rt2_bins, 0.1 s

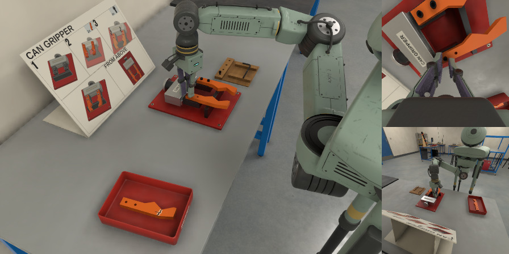R 687 -102 85, 0 0 -100, -97 25 0, 14. Base. Camera 185 507 712, 44 -55 -71, -79 -62 -2

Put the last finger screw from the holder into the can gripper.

0 128 122 137 128 128 137 226 128 128 128
